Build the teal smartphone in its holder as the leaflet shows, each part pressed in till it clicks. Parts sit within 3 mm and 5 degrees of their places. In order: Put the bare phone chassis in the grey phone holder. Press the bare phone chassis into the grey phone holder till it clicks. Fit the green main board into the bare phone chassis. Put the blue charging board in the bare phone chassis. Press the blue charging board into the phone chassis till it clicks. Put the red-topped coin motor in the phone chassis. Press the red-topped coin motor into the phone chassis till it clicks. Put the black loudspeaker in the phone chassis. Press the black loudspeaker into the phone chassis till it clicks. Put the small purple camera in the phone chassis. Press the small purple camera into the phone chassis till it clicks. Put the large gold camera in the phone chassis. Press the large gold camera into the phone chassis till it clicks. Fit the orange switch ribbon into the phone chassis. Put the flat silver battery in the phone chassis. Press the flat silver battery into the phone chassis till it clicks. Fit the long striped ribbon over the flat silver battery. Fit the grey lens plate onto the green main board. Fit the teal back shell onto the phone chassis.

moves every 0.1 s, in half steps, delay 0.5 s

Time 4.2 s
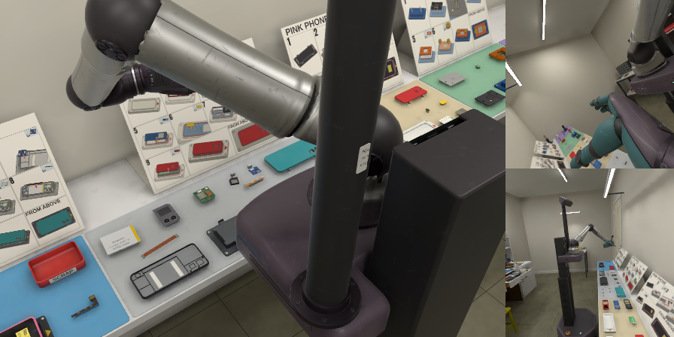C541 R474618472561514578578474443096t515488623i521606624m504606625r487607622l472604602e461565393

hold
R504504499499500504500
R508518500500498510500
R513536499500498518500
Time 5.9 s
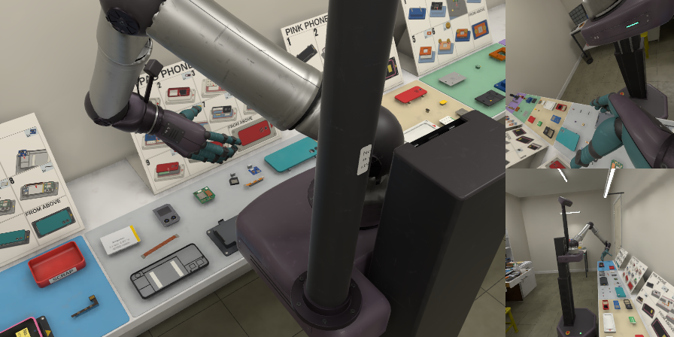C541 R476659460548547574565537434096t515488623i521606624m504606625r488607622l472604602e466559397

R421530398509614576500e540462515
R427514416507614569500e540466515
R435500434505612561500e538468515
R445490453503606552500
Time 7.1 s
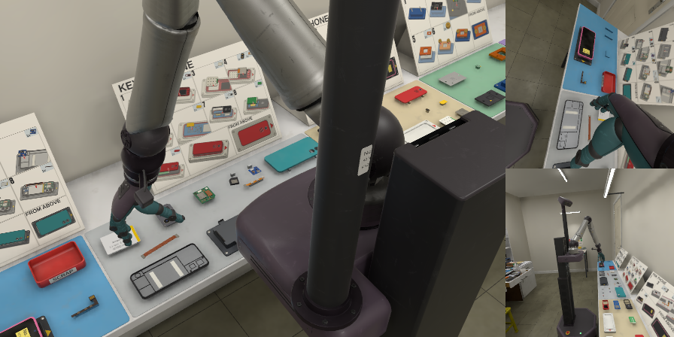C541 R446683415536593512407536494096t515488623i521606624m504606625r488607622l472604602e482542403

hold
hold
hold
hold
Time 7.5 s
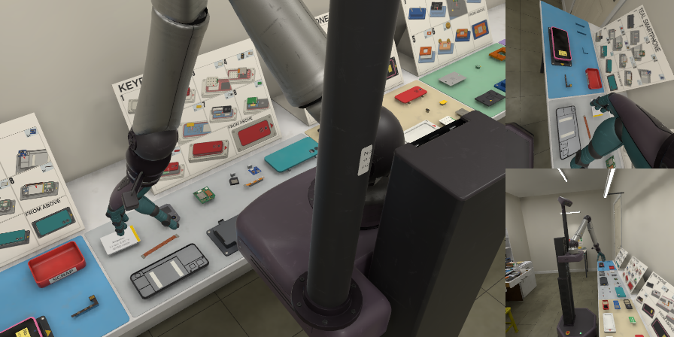C541 R444681415528596505405526518096t515488623i521606624m504606625r488607622l472604602e485540403

R506496499
hold
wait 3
R504502501500504502500
R504504501499510504500t500501500i500499500r500499500l500499500
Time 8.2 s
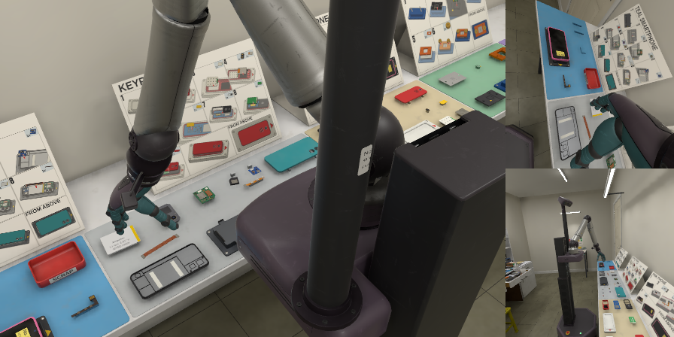C541 R444680415527596504405526519096t515488623i521606624m504606625r488607622l472604602e485540403

R507514504501518506500t500506502i500497501m500498500
R511524507502528511500t500502501i500498501r500498500l500499501
R515542514503538513500m500498500
R519558517504548517500t500501500i500498500m500497500r500497500l500498501
R520576521506556520500t500501500
R522588521505560522500
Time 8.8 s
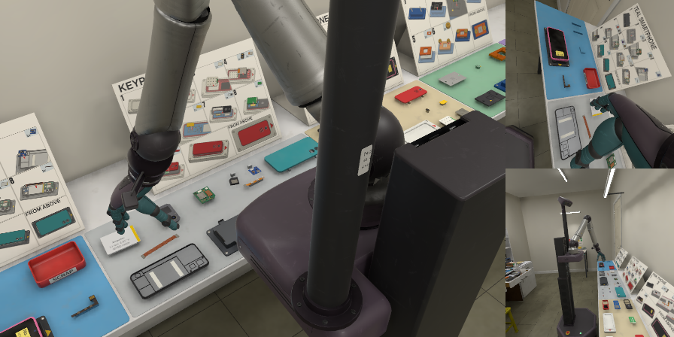C541 R444681415527596504406525521096t515488623i521605624m504606625r488607622l472604602e486540404

R522598521505562524500l500498501
R522602521505560524500
R519598517506552520500
R517590514504544517500
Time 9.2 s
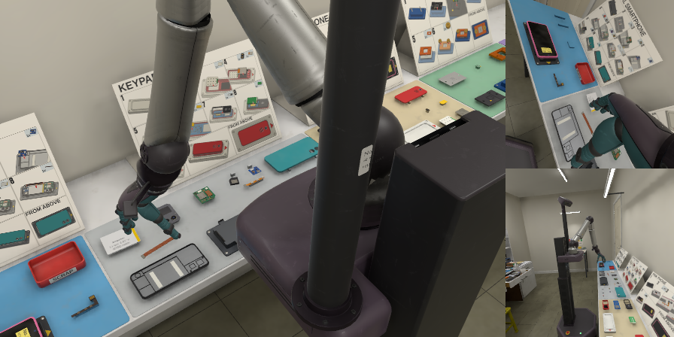C541 R446686416521598501410519539096t515491624i521602626m504604625r488604622l472603603e483545413

R513570507504532511500
R509552504502520509500
R506530501501510504500
hold
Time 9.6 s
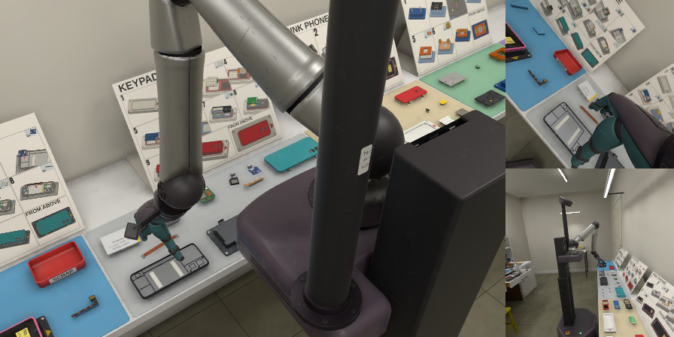C541 R448702420509600498426508567093t515492624i521598627m504602625r488603622l472600604e472563425

hold
hold
hold
hold
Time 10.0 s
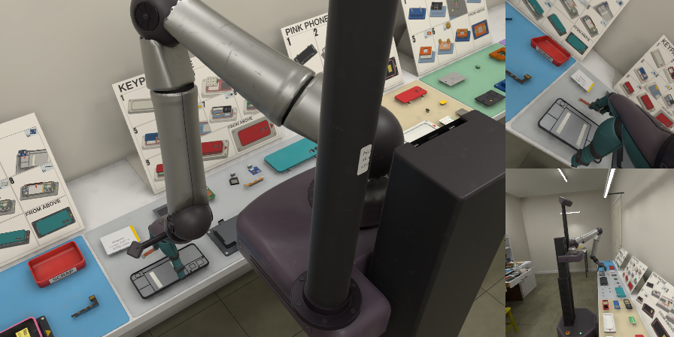C541 R450713422501600499441501581093t515492624i521598627m504602625r488603622l472599605e465579429

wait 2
R498504500
R494510501
R490522500500498500500
R487530501
R490532500
R494526501
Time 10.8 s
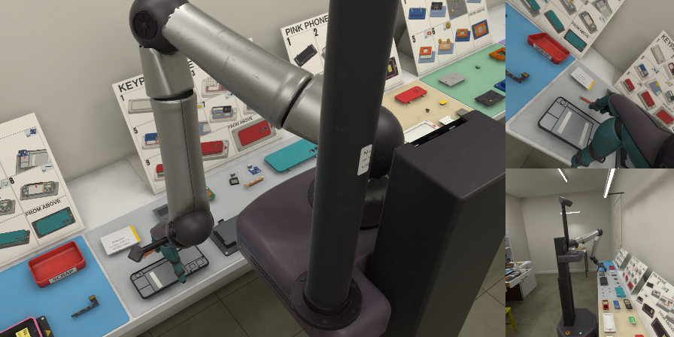C541 R450716422500600500443500582093t515492624i521598627m504602625r488603622l472599605e464582429

R500516500
hold
hold
R502500498
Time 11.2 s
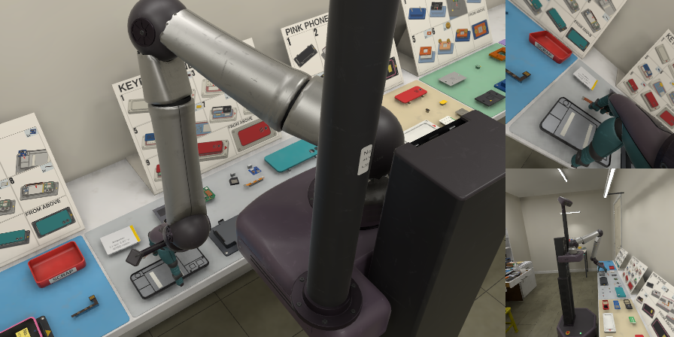C541 R448720422500600500443501582093t515492624i521598627m504602625r488603622l472599605e463584429

Rt500507501i500502499m500495500r500495500l500488504
Ri500502499l500483505
Rt500506500m500495500r500495500
Rt500503499m500495500r500495500l501491501
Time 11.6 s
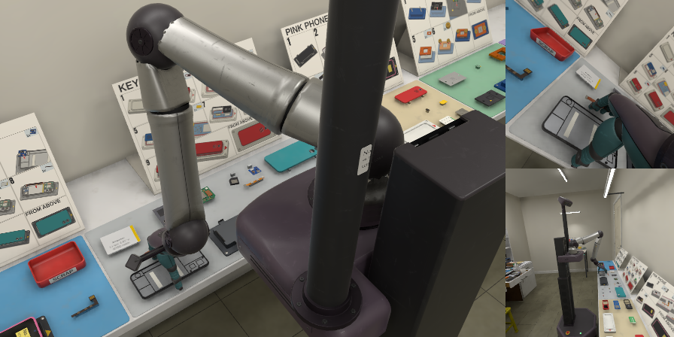C541 R447723422500600500442501582093t515492624i521598627m504602625r488603622l472599605e462588429

Rt500498500m500495500r500495500l501495500
Rt500497500m500495500r500495500l500496500
Ri500509498m500495500r500495500l500495500
Rm500495500r500495500l500495500
Rm500495500r500495500l500495500
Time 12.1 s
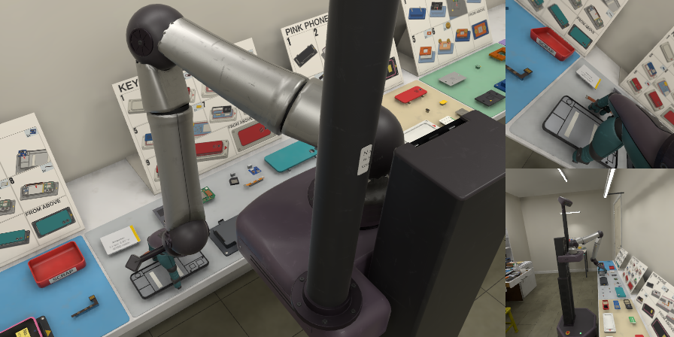C541 R447723422500600500442501582083t515498625i521595627m504597625r488598622l472584609e462588429

Rm500495500r500495500l500495500
Rt500506501i501500500m500499500r500503500l500518499
Rt500514502i500495502m500499500
Rt501522501i500491502m500497499
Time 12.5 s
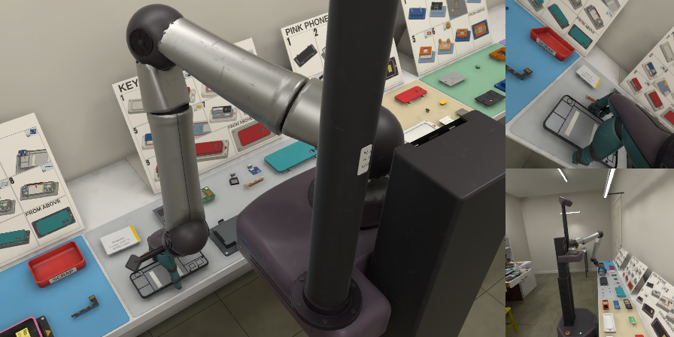C541 R447723422500600500442501582083t515496624i521596627m504591625r488591622l472578609e462588429

Rt501520501i500492502m500494499
Rt500516500i500494501m500490499
Rt499515500i500496501m500485499r500497500l500499500
Rt499514500r500499500
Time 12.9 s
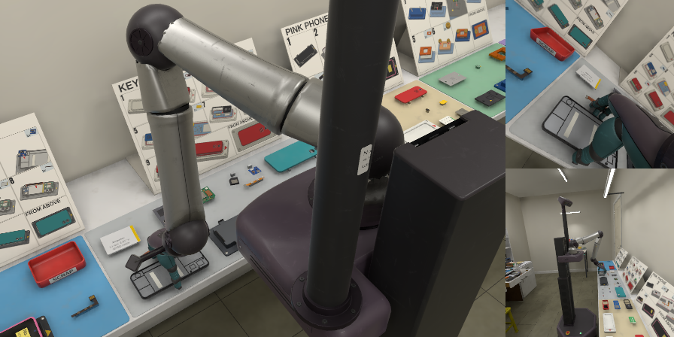C541 R447723422500600500442500582083t515496624i521602626m504587625r488587622l472577610e462588429

Rt499515500r500499500
Rr500497500
hold
hold
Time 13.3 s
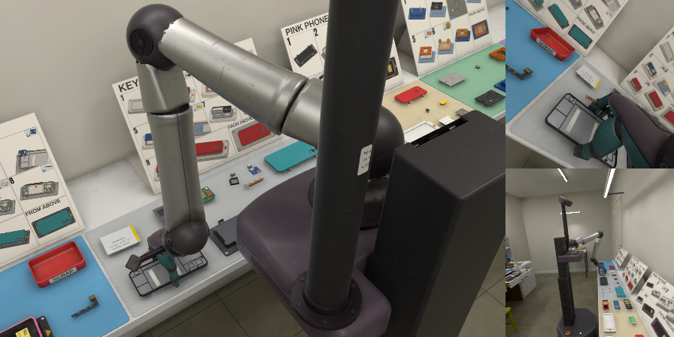C541 R447723422500600499442501582073t516505626i521594628m504591625r488592622l472593608e462588429

Rt499508500i500499500m501493499r500499500
Rt500501500i500501500m500501500r500501500
Rt500498500i500502499m500502500r500503500l500502500
Rt500497500m500504500r500505500l500504499
Rt500496501m500504500r500505500l500504498
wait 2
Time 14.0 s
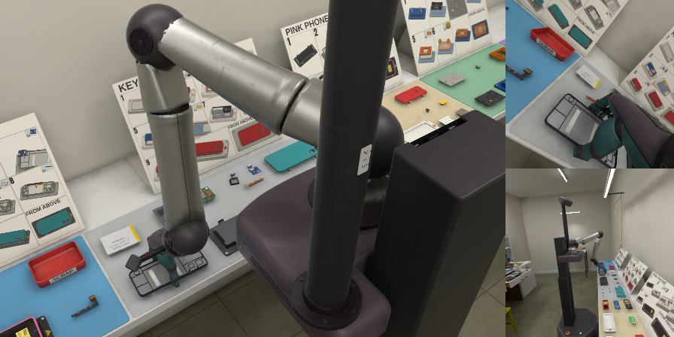C541 R447723422500600500442500582073t516503625i521592628m504590625r488590621l472592608e462588429

Ri500504499
R502494500
R502486500i500505499
R502478500
R502472500t500498500i500505499m500505500r500505500l499507497
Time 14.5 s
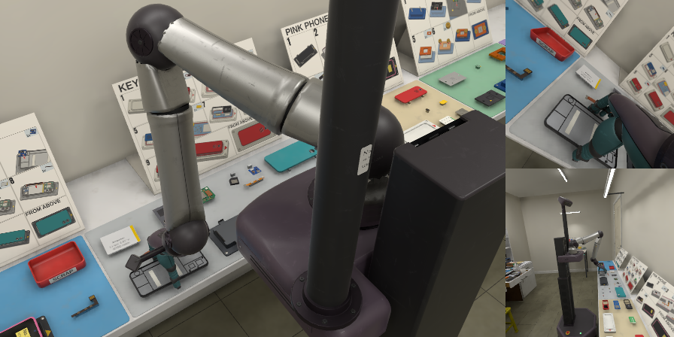C541 R447723422500600500442500582080t516498626i521592628m503595625r487595622l473594607e462588429

R502472498t499496499i500506498m500507500r500507500l500507497
R502470500t499495499i500504499l499507497
R504476499t499496499l499505498
R504484501i500503499
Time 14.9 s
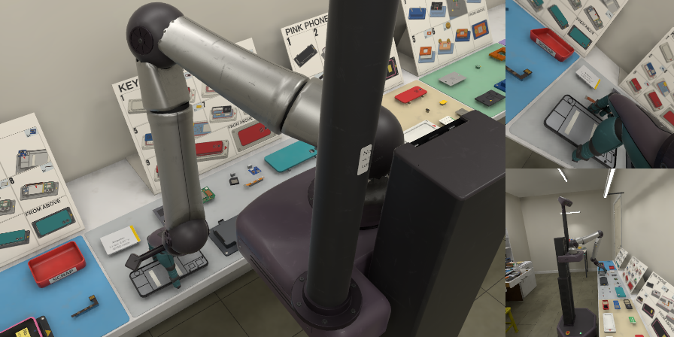C541 R447722422500600500442501582082t516498626i521594628m503596625r487595621l473593608e462588429

Ri500502499
Rt500499500i500502499
R502498498
hold
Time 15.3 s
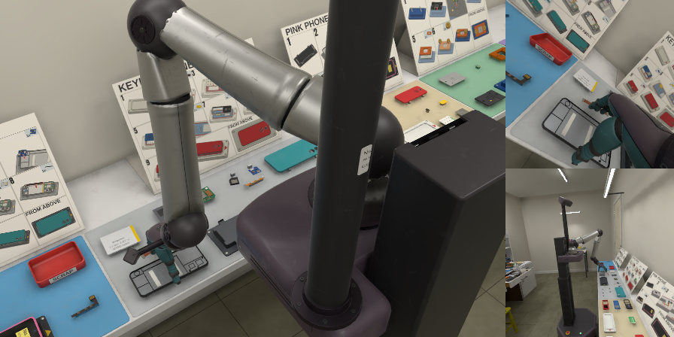C541 R447718422500600499442501582091t515494625i521599626m503602625r487602622l472600605e464583429

Rm501500500
hold
hold
hold
R502504500
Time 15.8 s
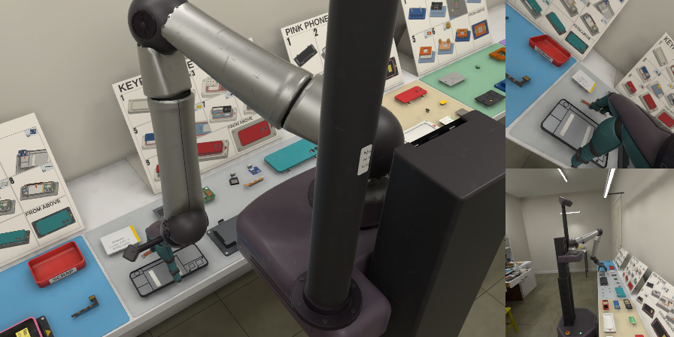C541 R447716422500600499442501582093t515492624i521598627m503602625r487602622l472601604e464581428

R502512502500502500500
R500524502500504500500
R499532504500506500500
R500530502
R502524500
R502516500
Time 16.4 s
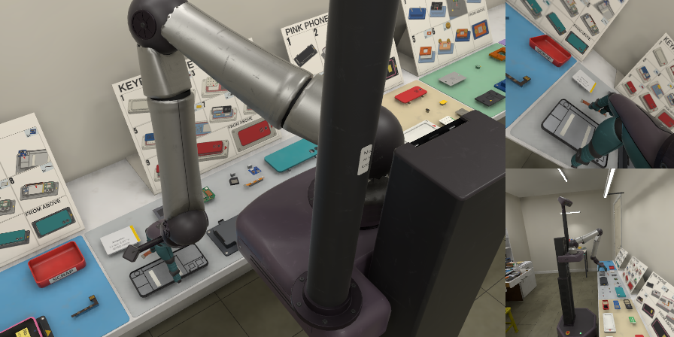C541 R447716422500600500442501582093t515492624i521598627m504602625r487602622l472601604e464581428

hold
hold
hold
Rt500505500i500502499m500495500r500495500l500495502
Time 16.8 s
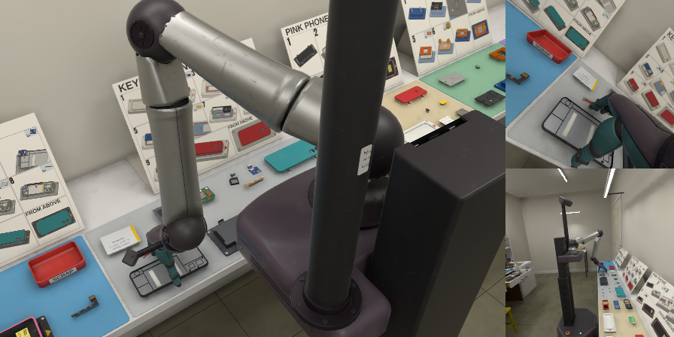C541 R447721423501600499444501583093t515492624i521598627m504602625r487602622l472601604e463586429

hold
Rt500505500m500495500r500495500l500495502
Rt500504500m500495500r500495500l500494502
Rt500505500m500495500r500495500l500494501
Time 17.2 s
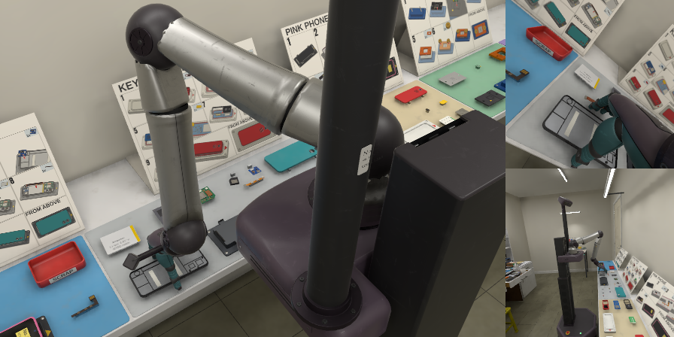C541 R447723423500600499445501583093t515492624i521598627m504602625r487602622l472601604e462588429

Rt500502500m500495500r500495500l499496500
Rt500499500i501509498m500495500r500495500l499500499
Rm500495500r500495500l499502499
Rm500495500r500495500l499503498
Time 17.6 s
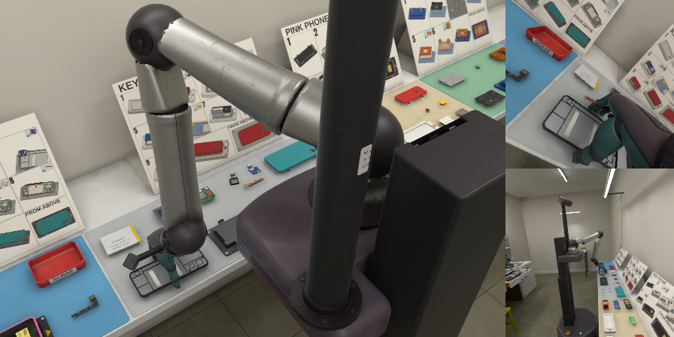C541 R447723423500600499445501583084t515497624i520595627m504597625r488597621l473592608e462588429

Rt500503500i500503499m499500500r500503500l499511497
Rt500511501i500497501m500499500r500504500
Rt501519501i499493502m500497500
Rt501522500i499491502m500494499
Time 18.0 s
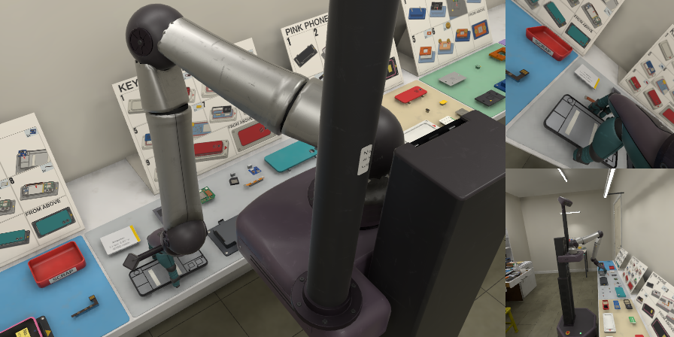C541 R447723423500600499445501583081t515499624i521598626m504591625r488590621l473583611e462588429

Rt500518500m500491499
Rt499517499i500495501m500487499r500498500
Ri500495501m501486499r500496500l500499500
hold
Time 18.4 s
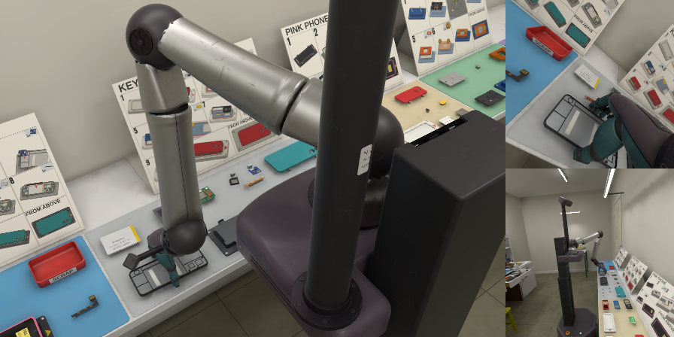C541 R447723423500600499445501583078t515502625i521600626m504590625r488592622l473591608e462588429

Rt499517499r500495500
hold
Rt499509500i500498500m500493499r500498500l499502499
Rt500501500i500501500m500501500r500501500l500501500
Rt500498500i500503499m500503500r500503500l500504499
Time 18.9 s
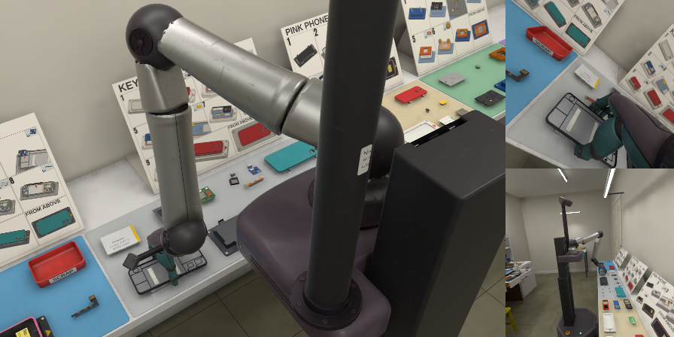C541 R447723423500600499445501583073t516506625i520595627m504592625r487592621l473592608e462588429

Rt500496500m500505500r500505500l500506498
Rt500490500i500504499m500510500r500512500l499512495
Rt499489500i500506499m500508500r500509500l499509496
Ri501507498r500506500l499508496
Ri500502499
R502494498
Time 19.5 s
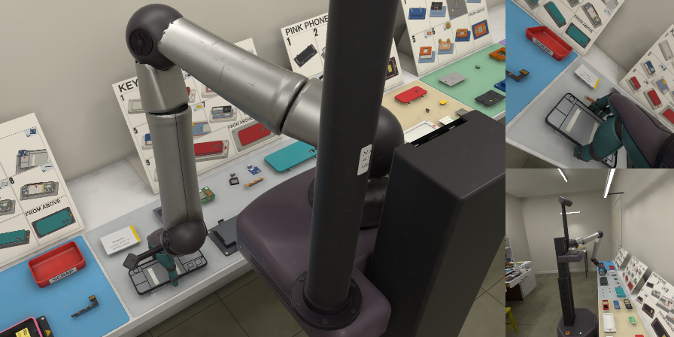C541 R447723423500600499445501583076t516504625i520595627m504593625r487592621l473589609e462588429

R502486498
R502478498
R502472500
R502470500i501505499
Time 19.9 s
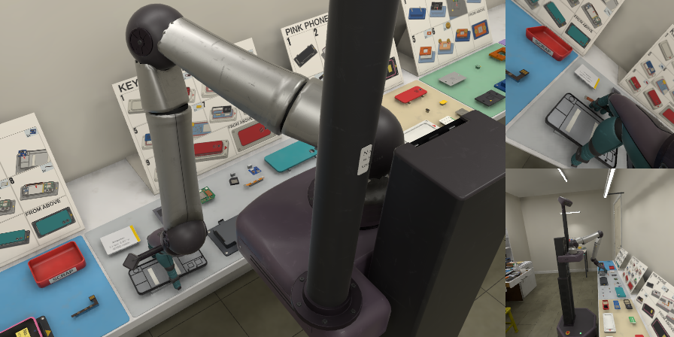C541 R447723423500600499445501583094t515492624i521601626m504602625r487602621l473598606e462588429

R502470500
R502476498
R504484499
hold
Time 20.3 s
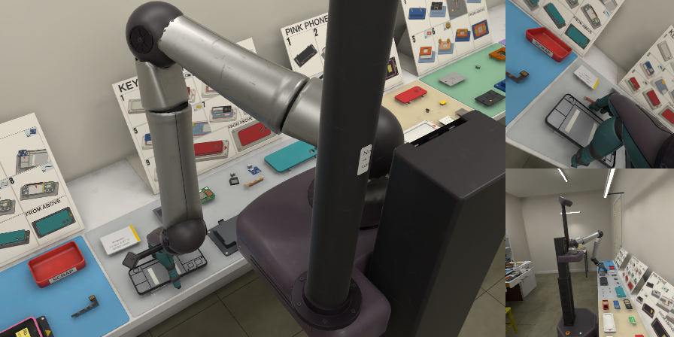C541 R447722423500600500445501583093t515492624i520597627m504602625r487603621l473599605e462586429

hold
hold
hold
hold
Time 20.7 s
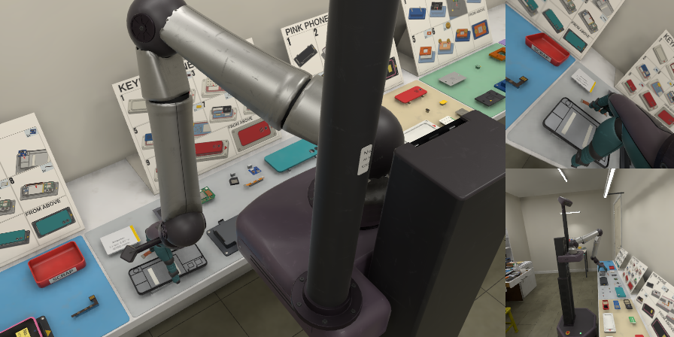C541 R447717423500600499445501583095t515492624i521601626m504602625r487603621l473599605e464582428

hold
R500504500500504502500
R500512502
R499524506500508500500
R498532508500508500500
R499530506
R500526502
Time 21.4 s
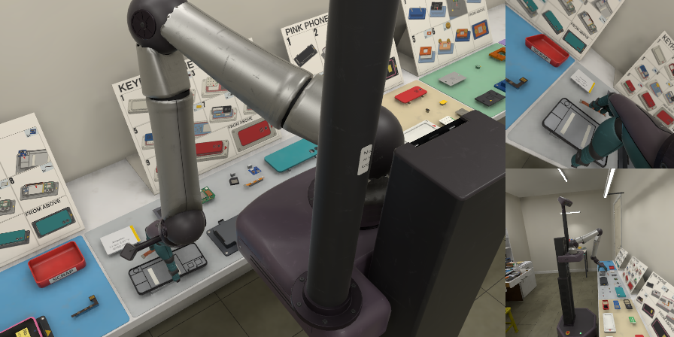C541 R447716423500600499445501583095t515492624i521601626m504602625r487603621l473599605e464581428

R502516500
hold
R502502500
hold
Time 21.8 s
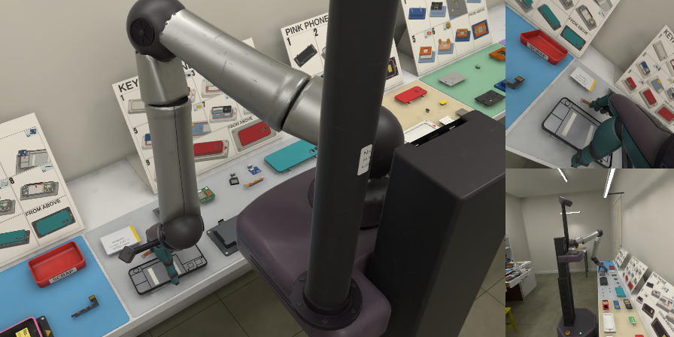C541 R446720424500600499448501585095t515492624i521601626m504602625r487603621l473599605e463584428

Rt500506501i500498500m500495500r500495500l500495502
Ri500498500
Rt500505500i500499499m500495500r500495500l500495502
Rt500503500m500495500r500495500l499494501
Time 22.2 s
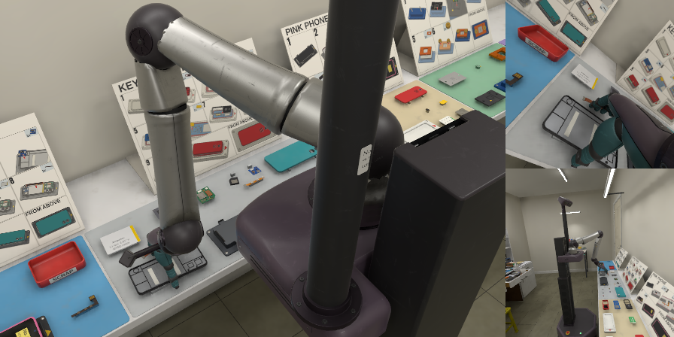C541 R446723424500600499449501586095t515492624i521601626m504602625r487603621l473599605e462588429

Rt500498500i500504498m500495500r500495500l499495501
Ri500504498m500495500r500495500l499497500
Rt500498500i500509498m500495500r500495500l499501499
Rt500499500m500495500r500495500l499503498
Rt500499500m500495500r500495500l499503498
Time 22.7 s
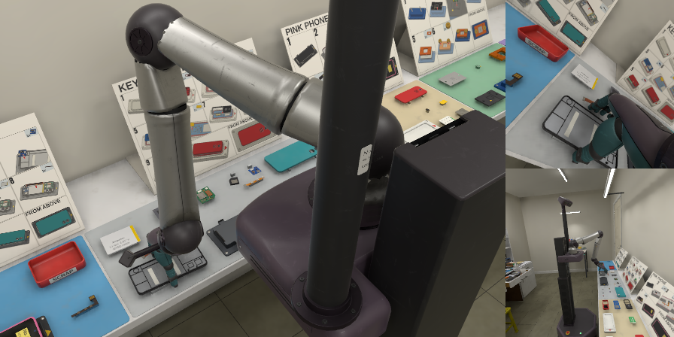C541 R446723424500600499449501586084t515497625i521595627m504597625r487598621l474591608e462588429

Rm500495500r500495500l499506498
Rt500499500m500499500r500495500l499508498
Rt500505501i500499500r500504500l499510497
Rt500513502i500495502m500498500
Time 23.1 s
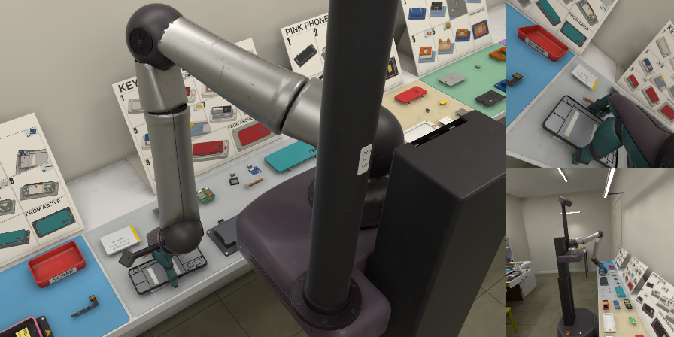C541 R446723424500600499449501586083t515495625i521596627m504591625r487592621l473582611e462588429

Rt501521502i500492502m500495499
Rt501520501i500493501m500494499
Rt500517501m500492499l500501500
Rt499515501m500490499
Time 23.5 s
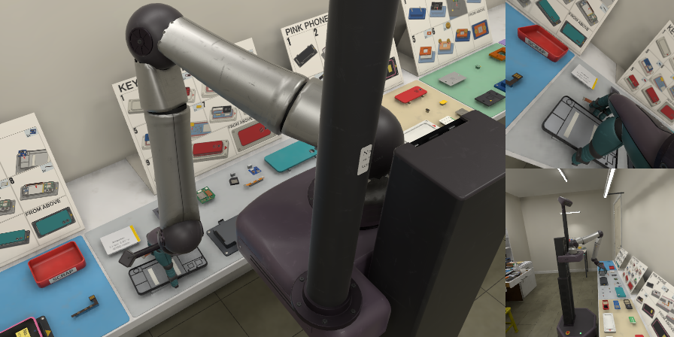C541 R446723424500600499449501586085t515494625i521602626m504587625r487585621l473585610e462588429

Ri500498501m501489499r500499500
Rt499515500
hold
hold
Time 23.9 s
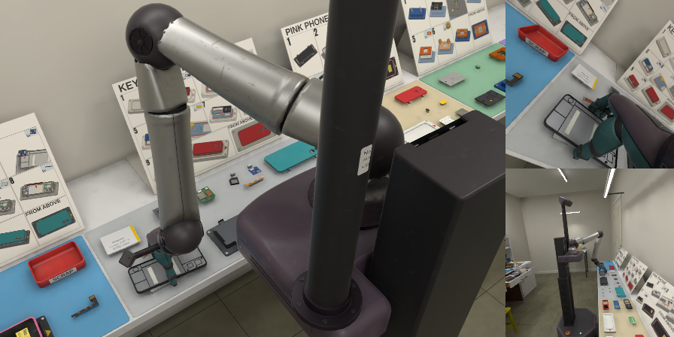C541 R446723424500600499449501586074t516502626i521594628m504589625r487591621l473591609e462588429

Rt500508501i500499500m500495500
Rt500500501i500501500m499500500
Rt500498501i500503500m500502500r500503500l500502499
Rt500497500i500504499m500504500r500505500l500504498
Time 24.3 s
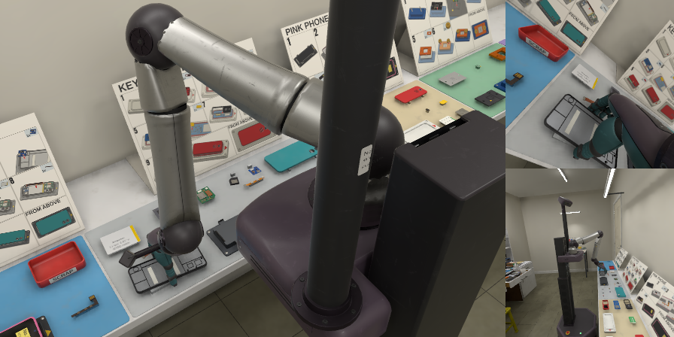C541 R446723424500600499449501586073t515502626i521591628m504589625r487590621l473591608e462588429

hold
Rl500502500
Rl500501500
hold
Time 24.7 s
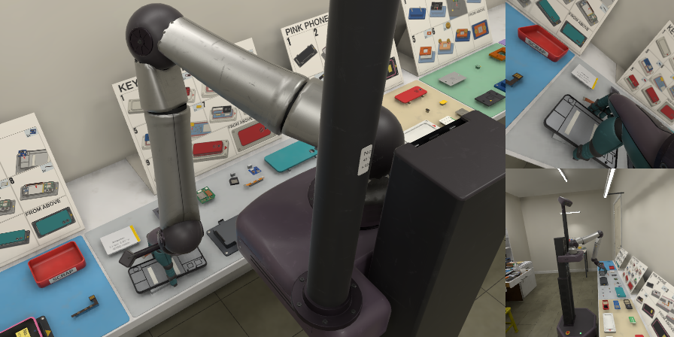C541 R446723424500600499449501586075t515500626i521592628m503589626r487590621l473591608e462588429

R502494498
R502486498t500501500
R502478498t500502500
R504472499t500499500i500505499m500506500r500506500l500504498
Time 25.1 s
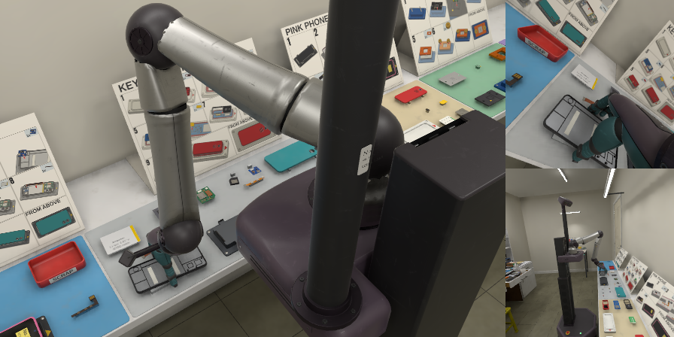C541 R446723424500600499449501586079t515498626i521591628m504593626r487595621l472596607e462588429

R504472501t500496499i500507499m500510500r500508500l500507497
R502470500t500494499i500508498
R502476500t500495499i500506499
R502484498i500504499
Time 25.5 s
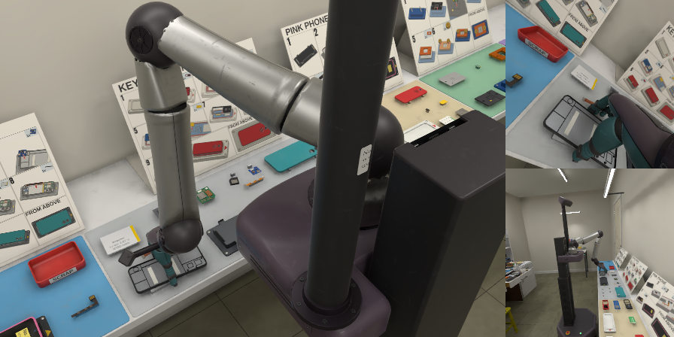C541 R446722424500600499449501586078t515498626i521591628m504593626r487595621l473595607e462587429

Ri500502499
Rt500499500
hold
Ri500504499
